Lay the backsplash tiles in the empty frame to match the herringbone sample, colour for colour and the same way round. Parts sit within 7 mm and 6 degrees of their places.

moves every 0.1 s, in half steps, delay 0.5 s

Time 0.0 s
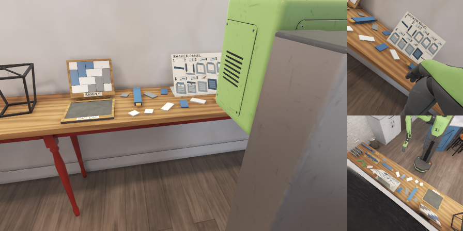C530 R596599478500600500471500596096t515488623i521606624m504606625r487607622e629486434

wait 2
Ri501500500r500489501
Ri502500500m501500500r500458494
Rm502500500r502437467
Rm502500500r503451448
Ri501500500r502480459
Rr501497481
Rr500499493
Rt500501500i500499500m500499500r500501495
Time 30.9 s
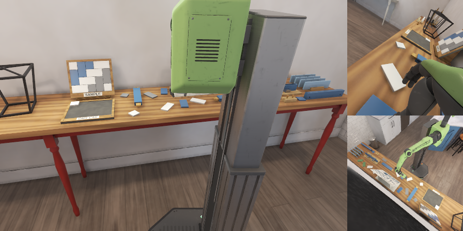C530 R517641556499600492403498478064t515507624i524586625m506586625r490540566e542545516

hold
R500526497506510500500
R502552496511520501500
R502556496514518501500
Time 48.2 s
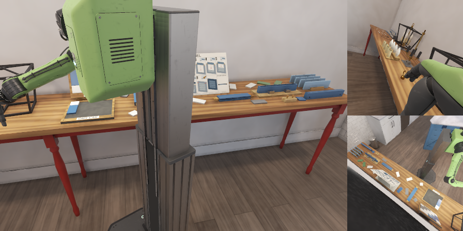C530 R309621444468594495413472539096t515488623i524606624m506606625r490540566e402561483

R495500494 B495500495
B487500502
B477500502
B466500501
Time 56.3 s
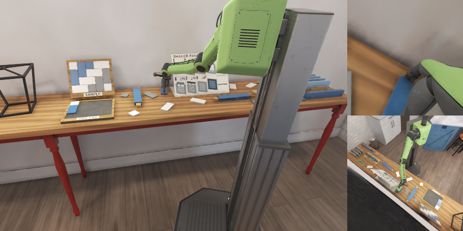C530 R486653603498600502491498600096t515489623i524603625m506603625r490540566e545580535

R500500500
R499486498502500499500r500501497
R493468498504500499500
R475448492505500506500r500501497
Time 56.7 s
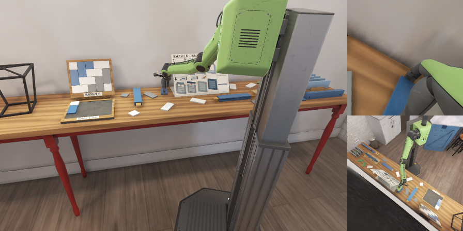C530 R486653603498600501491498600096t514491624i523603625m506603626r490540562e544580535

R454434486507496515500
R445424484511494522500
R447414484512492527500r500501499
R467404492516492528500
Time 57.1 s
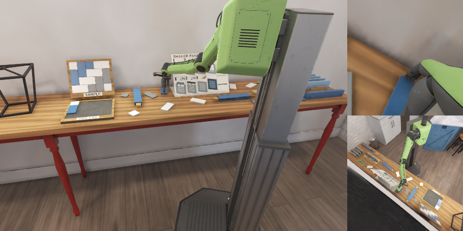C530 R485651603499600502491497600096t515491624i524602625m506602625r490541559e546580535

R493396501521492524500
R519396507524490519500
R539404509526486515500
R560426506525484505500
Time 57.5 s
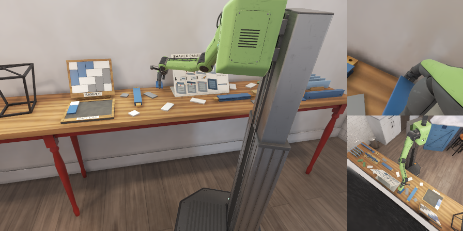C530 R474635600484598510488489599096t515491624i524602625m506602625r490542557e551580537

R571450503522484495500
R546476498512488492500
R514494498
hold
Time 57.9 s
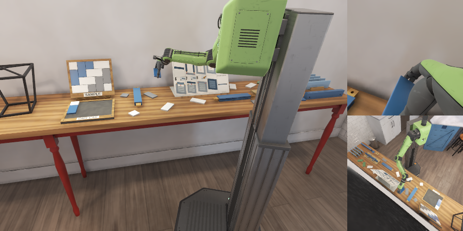C530 R476613602468592524484470594096t515491624i524602625m506602625r490542556e568572546

hold
hold
hold
R504500499
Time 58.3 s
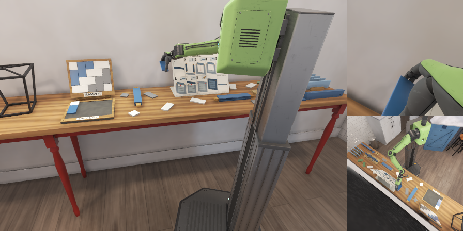C530 R486605602468590531475461589096t515491624i524602625m506602625r490542556e580558555

hold
R502498499500500500500
hold
hold
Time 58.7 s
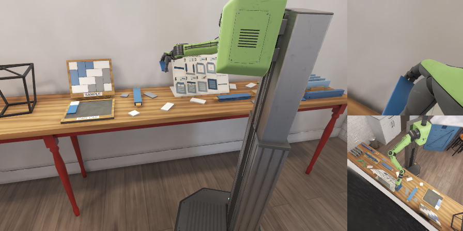C530 R486606603469590531475461589096t515491624i524602625m506602625r490542556e580558554

hold
B501500503
B503500514
B506500531
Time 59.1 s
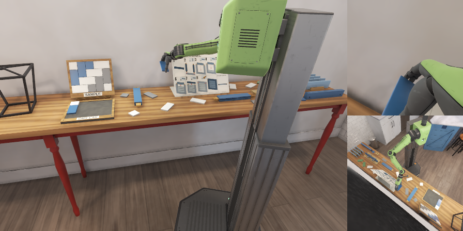C530 R487606602469590531475461589096t515491624i524602625m506602625r490542556e580557555

R493500498 B510500547
B513501559
B514501567
R497500497 B515501572
B515501571
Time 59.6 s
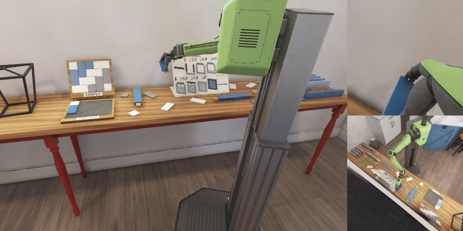C530 R482606600468590530473461588096t515491624i524602625m506602625r490542556e574557555

B514501569
Rt499516503i500492502r500501499 B513501562
B511501552
R503498500 B508500537
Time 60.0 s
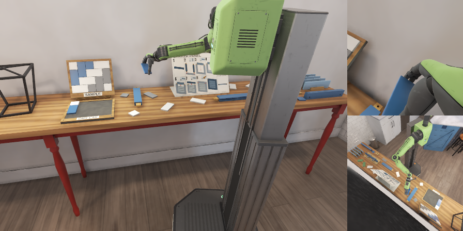C530 R448606581463590524458461582096t515491624i524602625m506602625r490542556e545558552

B505500521
R505496503 B504500507
R507498505 B510500500
Rt501516503 B522500499
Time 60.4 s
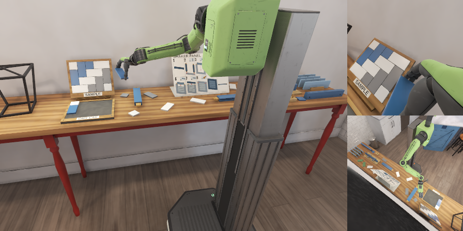C530 R416606553459590516443461572096t514491624i524602625m506602625r490543556e519559545

B536500500
B547500501
B556500501
B562500501
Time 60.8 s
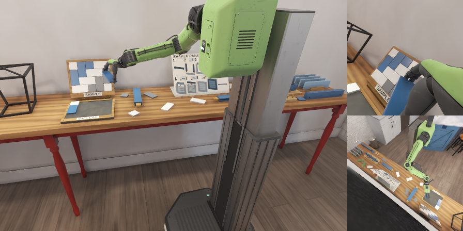C530 R407606545458590514439461569096t514491624i524602625m506602625r490543555e512558543

Rt502516503m499492500 B564500500
B562500500
B558500500
R502498499 B551500501
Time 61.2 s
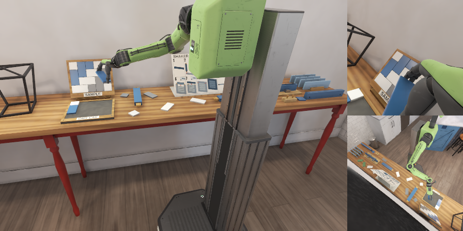C530 R392606540458590514439461569096t514491624i524602625m506602625r490543555e494557538

B541500501
B529500500
B515500500
B505500496
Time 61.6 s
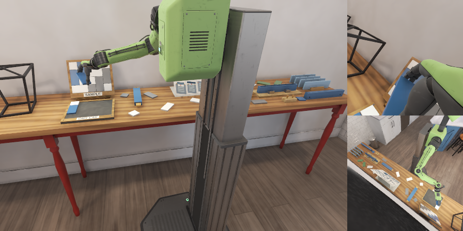C530 R366606532458590514439461569096t515491624i524602625m506602625r490543555e468558530

B502500487
Rt499516503 B504500478
B504500480
hold
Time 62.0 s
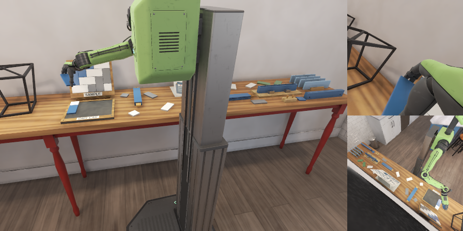C530 R350606527459590514439461569096t515491624i524602625m506602625r490543555e455558526

hold
hold
hold
hold
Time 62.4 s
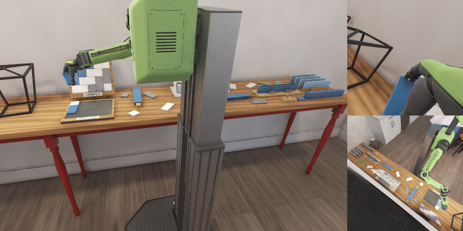C530 R354606534459590516442461571096t515491624i524602625m506602625r490543555e459558528

hold
R500504500
R502512499e500514500
R502524499e500526500
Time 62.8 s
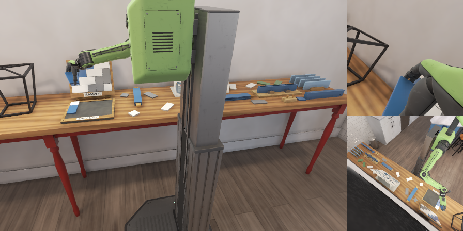C530 R355606534459590516442461572096t514491624i524602625m506602625r490543555e460558528

R500528500e498530501
R500518500e500518500
hold
hold
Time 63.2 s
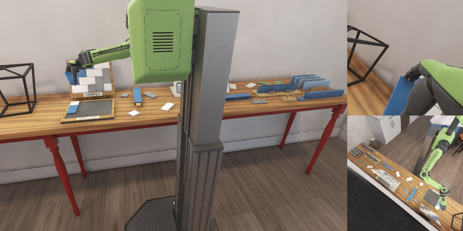C530 R354607535459590516442461572096t514491624i524602625m506602625r490543555e460559528

hold
hold
R504524499495514497500
R512550498489526491500
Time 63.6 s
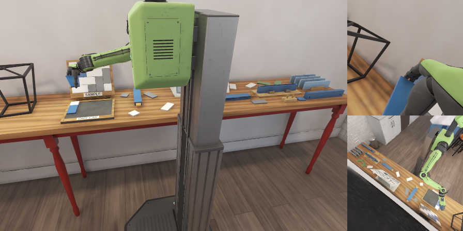C530 R354611535459590516442461572096t514491624i524602625m506602625r490543555e459563528

R515562493486530486500
R515560493486530483500
R513562494486530480500
R515564496488528479500
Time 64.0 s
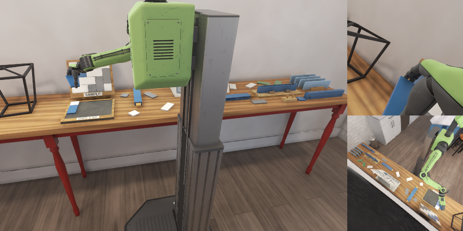C530 R355611535460590516443461572096t514491624i524602625m506602625r490543555e459565526

R515566496486524478500
R515566496488522476500
R512562495489518478500
R507552496490514482500
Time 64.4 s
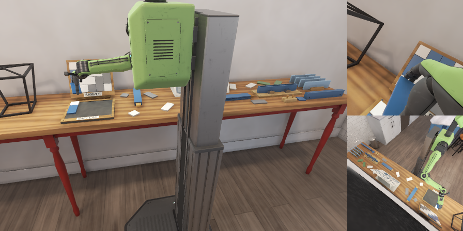C530 R358625533473595514457475587096t514491624i524602625m506602625r490543555e455579515

R503530497494508490500
hold
hold
hold
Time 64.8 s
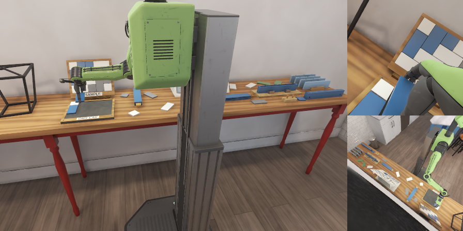C530 R362640532492599507471490595096t514491624i524602625m506602625r490543555e447585505

hold
hold
R497498500
hold
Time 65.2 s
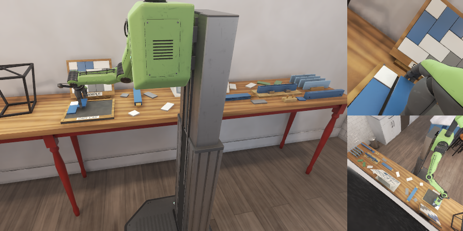C530 R362645532499600504475496597096t514491624i524602625m506602625r490543555e444586502

hold
hold
R500512497499500498500
R502522499497500500500
R499522498
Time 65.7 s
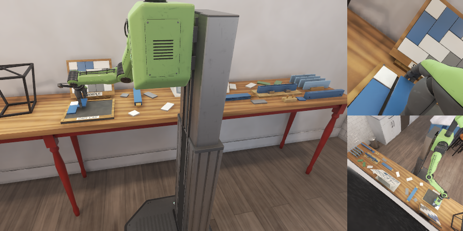C530 R362645532498600504475496597096t514491624i524602625m506602625r490543555e444586502

R497514500498500501500
R496508498
R496504498500500500500t501515503i499492502m501492501
R497500500500500500500
hold
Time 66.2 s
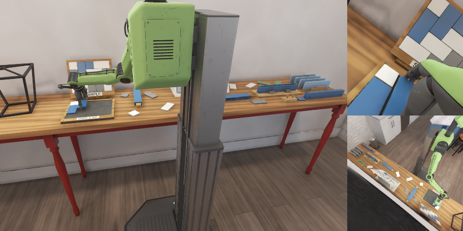C530 R362648532499600502475498597096t514491624i524602625m506602625r490543555e443587501

hold
R500502500t500508502i500496501m500496500
Rt499500500i500501500m499500500
R499500498500498503500t500499500i500502500m500502500
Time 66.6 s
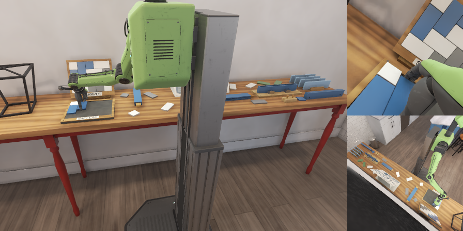C530 R362650531498600501475499597096t514491624i524602625m506602625r490543555e442587500

R500498497502494506500t500498499i500502499m500503500
R499494498503490513500t501498499i500502499
R497492497504488517500
R497492497503486519500
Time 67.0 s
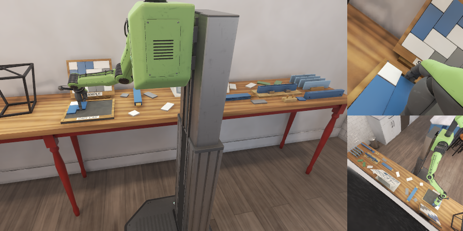C530 R361650532498600501475499597096t514489623i524603625m506603625r490543555e442587500

R496494498503486519500m500501500r500499503
R497498505r500499505
R497500515501502504500t500501501r500499506
R497500518502506499500r500499505
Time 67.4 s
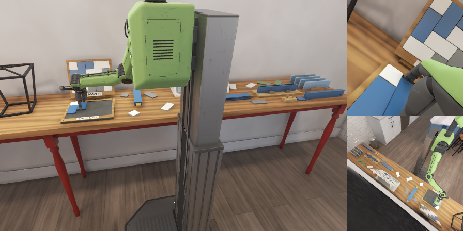C530 R361649531490599502469495595096t515487622i523602625m506605625r490543555e447587502

R499500517r500498504
R499500508502504499500
R501498504
R501492502501506492500t500502501
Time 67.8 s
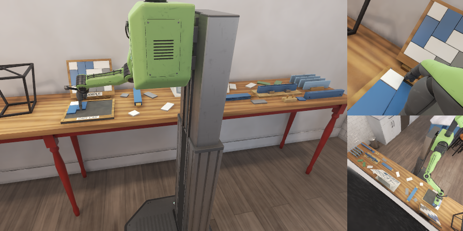C530 R360648532481598503464491593096t515486622i523602625m506606625r490542560e451587505

R503484500501512486500
R502478496500514482500t500501500
R503478495500512482500t500499500r500500501
R505486496500508487500
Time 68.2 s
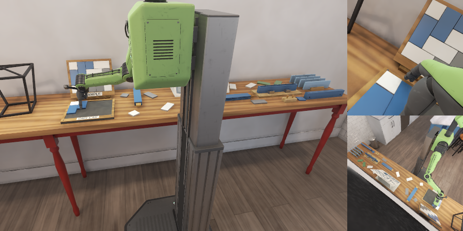C530 R360648535482598503467491594096t515487623i523602625m506606625r490540564e449586505

Rr500500502
hold
hold
R529494504506506500500t500509502i500498500m500496500
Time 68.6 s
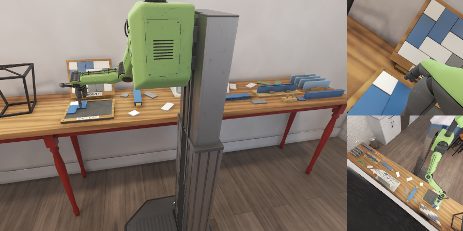C530 R360645534495600504474494596096t515489623i523602625m506606625r490540564e443585503

R563490507510514499500t500517502i500490500m500488500
R587486507513518500500t500515501m500488500
R595486504513518500500t500510500i500494499m500488500
R598484501514516498500t500502499i500494499m500495500
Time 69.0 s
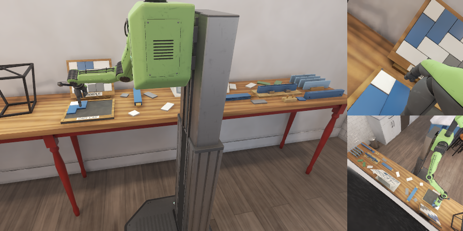C530 R361644534497600504476495597096t515487623i523602625m506606625r490540566e443585502

R599484502516514500500t500503500i500497500m500495500
R598486504516514500500i500497500m500496500
R599486505516512500500t500504500i501500500m500498500
R598484504516510500500t500508500i500497500m500497500r500501498
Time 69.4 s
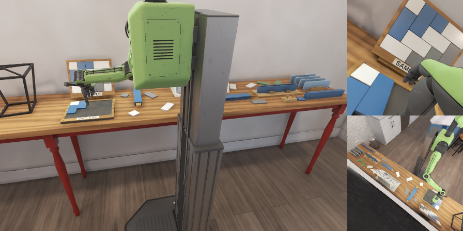C530 R378641536498599513487487598073t515505625i523592626m506593625r490540566e456584510

R599484502516510500500t500501500i500500499m500499500r500501500
R599486502514508498500t500497500i500499500r500500501
R599486505514506498500
R599486505513506500500
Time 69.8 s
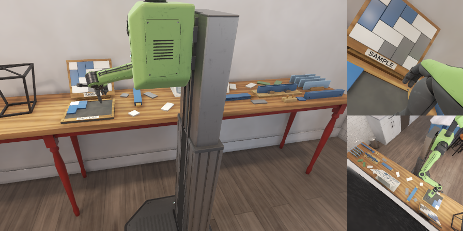C530 R399638537499597524496475597065t515508625i523587626m506587625r490540566e470578519

R598486504513504500500
R598486504510504499500
R598486504509504498500
R595486504507502496500
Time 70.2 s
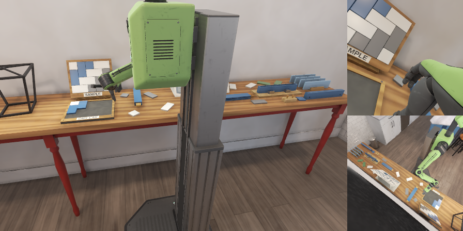C530 R420634538500594535502465594063t515508625i524586625m506586625r490540566e480568527

R585486504506502498500
R552492503
R518498500502502499500
hold
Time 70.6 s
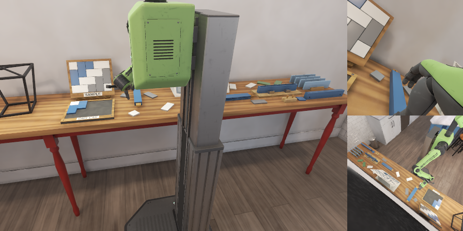C530 R441631540501591542504458591064t515508625i524586626m506586625r490540567e487555533

hold
hold
hold
hold
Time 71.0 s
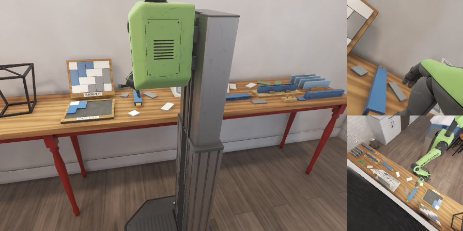C530 R453629541502590544505456590064t515507625i524586626m506586625r490540567e488548535

hold
hold
R500496500
R500488500e498488501
R500480500e500480500
R500484500e500482500
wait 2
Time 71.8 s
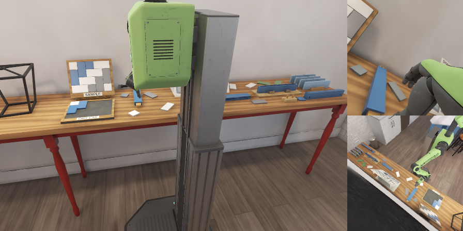C530 R453629541503590544505456590064t515507625i524586626m506586625r490540567e489548535

hold
B497500495
B491500482
B484500468
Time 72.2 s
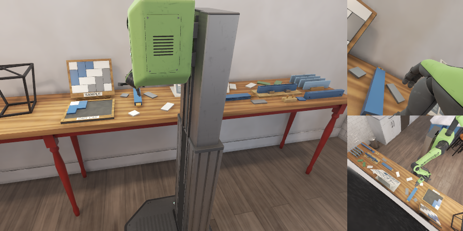C530 R453626541503590544505456590064t515507625i524586626m506586625r490540567e489545535

R508498501 B482501464
B486500474
B493500491
R489500496 B495500501
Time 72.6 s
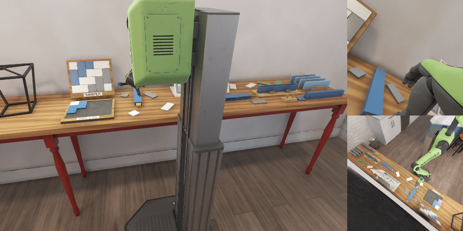C530 R455626541504590544506456589064t515507625i524586626m506586625r490540567e493546535

B491500502
B484500501
B477500500
B470500500
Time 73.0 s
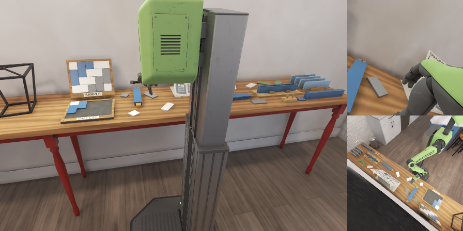C530 R474626547507590544514456589064t515507625i524586626m506586625r490540567e507545537

B465500500
B460500500
B455500500
B450500500
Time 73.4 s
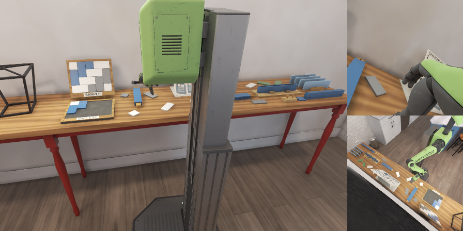C530 R476626547507590544513456589064t515507625i524586626m506586625r490540567e513546538

B446500500
B442500500
B438500500
B435500500
